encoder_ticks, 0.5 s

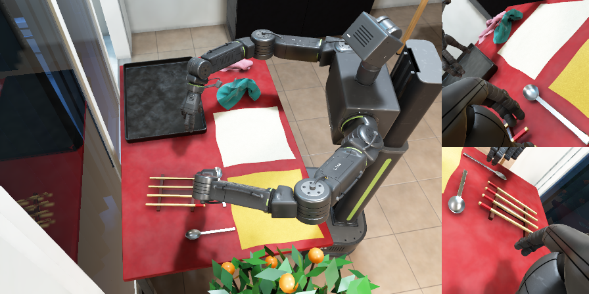R joints 87 15 -81 60 102 -64 -32, 621 18 117, 0 0 -100, 29 96 0, 81, tips 13 -11 103, 20 89 104, 5 90 105, -8 34 55, -18 32 50. L joints 112 55 -124 77 143 -69 -83, 534 300 102, 0 -1 -100, -4 100 -1, 27, tips 13 -20 105, 20 -59 106, 5 -59 105, -9 -33 56, -18 -33 50. Torso joints 577. Base. Camera 472 901 1161, 3 -59 -81, -100 -6 1
3042,2218,1129,2729,3211,1322,1683,81,13,-11,103,20,89,104,5,90,105,-8,34,55,-18,32,50,3318,2679,640,2923,3680,1262,1109,27,13,-20,105,20,-59,106,5,-59,105,-9,-33,56,-18,-33,50,577,0,0,2048

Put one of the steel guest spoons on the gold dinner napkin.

3042,2218,1129,2728,3211,1321,1683,81,13,-10,103,20,89,104,5,90,105,-9,34,56,-18,32,50,3257,2742,670,2803,3665,1211,1044,19,12,-21,104,20,-58,105,5,-58,105,-9,-34,55,-18,-33,50,577,0,0,2048
